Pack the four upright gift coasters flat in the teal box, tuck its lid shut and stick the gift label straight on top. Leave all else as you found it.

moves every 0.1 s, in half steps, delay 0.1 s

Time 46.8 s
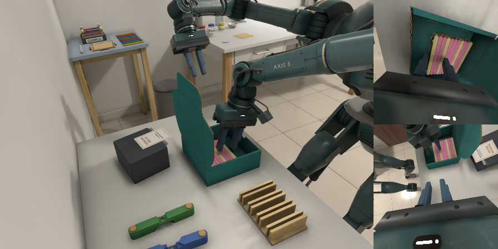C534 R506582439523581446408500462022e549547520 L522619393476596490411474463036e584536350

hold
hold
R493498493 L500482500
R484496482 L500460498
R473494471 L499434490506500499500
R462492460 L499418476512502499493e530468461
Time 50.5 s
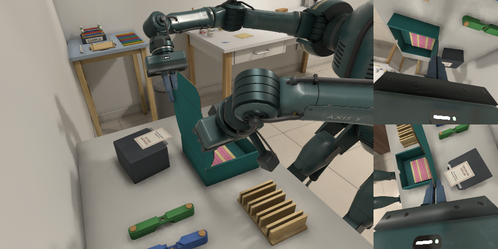C534 R488588410516581444404499472004e538548488 L509589359474581552410500456001e597548321

R520500502496572502500e528456577 L517500512500444502500
R524500501496574502497 L517502514502440502500
R526500497496572500500e531434527 L516502516502440502500
R523502494496568500503e532420499 L512502515502444500500
R521502496498566500500 L510502515502446500500
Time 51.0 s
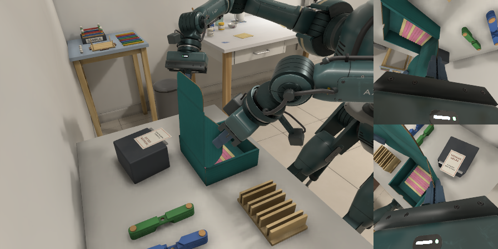C534 R494588410474580445408498540002e547531504 L513589363448579531446497416001e610534315

R519502494498564500500 L508502515502444500500
R519502492498564500500e522440448 L508502515502444500500e490430555
R517502490496560500500e507472454 L506504517502442500500e482448556
R518502486496550500500e494498463 L506504521502438502500e469482545
R520504482498518502500e483522490 L503506526504434504500e459496548
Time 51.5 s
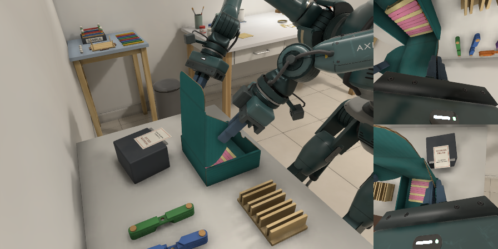C534 R499588408448578465443499582005e551519494 L515589367437578501495497400001e607520327

R522504482500480504510e482536522 L503508526503434506500
R521506490501452508500 L503510526503442510500
R525506493501434512508 L506512523501454514500
R524510499502426516500 L510516519498470518500
R523512508502426518505 L517518514496486522500
